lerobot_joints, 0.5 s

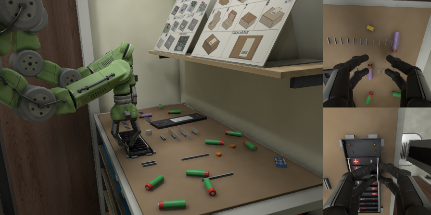R joints -28 -42 76 70 132 131 -20, 362 -50 896, 0 0 -100, -100 0 0, 4, tips 18 -10 146, 18 10 146, -18 10 146, -18 -10 146. L joints 21 -12 60 66 117 152 6, 464 344 945, 0 0 -100, 0 100 0, 40, tips 18 28 147, 18 -27 147, -18 -27 147, -18 28 147. Torso joints 767. Base. Camera 184 -1042 1279, 29 92 -25, 95 -32 -5
{"right_j1.pos": -27.9, "right_j2.pos": -42.1, "right_j3.pos": 75.8, "right_j4.pos": 70.2, "right_j5.pos": 132.4, "right_j6.pos": 130.5, "right_j7.pos": -19.6, "right_grip.pos": 3, "right_thumb_x.pos": 18.4, "right_thumb_y.pos": -9.6, "right_thumb_z.pos": 145.7, "right_index_x.pos": 18.4, "right_index_y.pos": 10.1, "right_index_z.pos": 146.5, "right_middle_x.pos": -18.4, "right_middle_y.pos": 9.8, "right_middle_z.pos": 145.7, "right_ring_x.pos": -18.4, "right_ring_y.pos": -9.6, "right_ring_z.pos": 146.2, "left_j1.pos": 20.8, "left_j2.pos": -11.7, "left_j3.pos": 60.2, "left_j4.pos": 65.8, "left_j5.pos": 116.7, "left_j6.pos": 151.6, "left_j7.pos": 5.8, "left_grip.pos": 31, "left_thumb_x.pos": 18.4, "left_thumb_y.pos": 28.1, "left_thumb_z.pos": 146.8, "left_index_x.pos": 18.4, "left_index_y.pos": -27.4, "left_index_z.pos": 146.7, "left_middle_x.pos": -18.4, "left_middle_y.pos": -27.4, "left_middle_z.pos": 146.7, "left_ring_x.pos": -18.4, "left_ring_y.pos": 28.0, "left_ring_z.pos": 146.5, "t1.pos": 767.1, "forward.pos": 0.0, "left.pos": 0.0, "turn_left.pos": 0.0}

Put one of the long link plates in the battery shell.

{"right_j1.pos": -27.9, "right_j2.pos": -42.2, "right_j3.pos": 76.8, "right_j4.pos": 70.0, "right_j5.pos": 131.7, "right_j6.pos": 131.6, "right_j7.pos": -20.4, "right_grip.pos": 9, "right_thumb_x.pos": 18.4, "right_thumb_y.pos": -14.8, "right_thumb_z.pos": 146.6, "right_index_x.pos": 18.4, "right_index_y.pos": 14.4, "right_index_z.pos": 146.5, "right_middle_x.pos": -18.4, "right_middle_y.pos": 14.4, "right_middle_z.pos": 146.0, "right_ring_x.pos": -18.4, "right_ring_y.pos": -14.5, "right_ring_z.pos": 146.2, "left_j1.pos": 20.8, "left_j2.pos": -11.7, "left_j3.pos": 60.2, "left_j4.pos": 65.8, "left_j5.pos": 116.7, "left_j6.pos": 151.6, "left_j7.pos": 5.8, "left_grip.pos": 32, "left_thumb_x.pos": 18.4, "left_thumb_y.pos": 28.3, "left_thumb_z.pos": 146.8, "left_index_x.pos": 18.4, "left_index_y.pos": -28.4, "left_index_z.pos": 146.6, "left_middle_x.pos": -18.4, "left_middle_y.pos": -28.4, "left_middle_z.pos": 146.6, "left_ring_x.pos": -18.4, "left_ring_y.pos": 28.4, "left_ring_z.pos": 146.6, "t1.pos": 767.1, "forward.pos": -0.2, "left.pos": 0.0, "turn_left.pos": 0.0}
